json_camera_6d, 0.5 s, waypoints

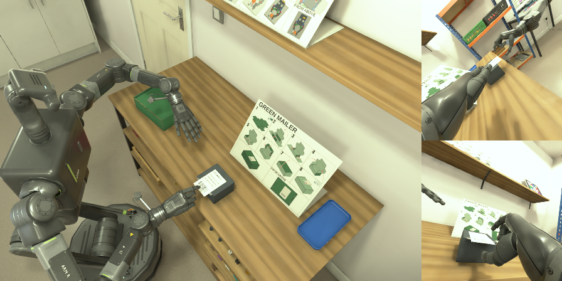R -74 204 1146, 60 -16 78, 61 -54 -58, 37, tips 15 13 124, 15 85 125, 6 44 74, -10 40 66, -22 39 59. L -120 -33 1313, 13 79 60, -47 -49 74, 30, tips 55 -104 74, 27 -143 97, 4 -154 102, -17 -145 97, -40 -123 85. Base. Camera 1932, 0 -63 -78
{"right": {"position": [-0.074, 0.204, 1.146], "rotation": [-0.516, -0.826, 0.228, 0.608, -0.541, -0.581], "gripper": 0.037, "thumb": [0.015, 0.013, 0.124], "index": [0.015, 0.085, 0.125], "middle": [0.006, 0.044, 0.074], "ring": [-0.010, 0.040, 0.066], "little": [-0.022, 0.039, 0.059]}, "left": {"position": [-0.120, -0.033, 1.313], "rotation": [-0.873, 0.377, -0.309, -0.470, -0.487, 0.736], "gripper": 0.030, "thumb": [0.055, -0.104, 0.074], "index": [0.027, -0.143, 0.097], "middle": [0.004, -0.154, 0.102], "ring": [-0.017, -0.145, 0.097], "little": [-0.040, -0.123, 0.085]}, "base": [0.000, 0.000, 0.000]}

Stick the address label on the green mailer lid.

{"right": {"position": [-0.042, 0.197, 1.175], "rotation": [-0.516, -0.826, 0.229, 0.608, -0.541, -0.581], "gripper": 0.025, "thumb": [0.015, 0.014, 0.124], "index": [0.015, 0.078, 0.125], "middle": [0.006, 0.043, 0.074], "ring": [-0.010, 0.040, 0.065], "little": [-0.021, 0.039, 0.059]}, "left": {"position": [-0.120, -0.033, 1.313], "rotation": [-0.873, 0.377, -0.309, -0.470, -0.486, 0.737], "gripper": 0.029, "thumb": [0.056, -0.104, 0.074], "index": [0.027, -0.143, 0.097], "middle": [0.004, -0.154, 0.102], "ring": [-0.017, -0.145, 0.097], "little": [-0.040, -0.123, 0.085]}, "base": [0.000, 0.000, 0.000]}
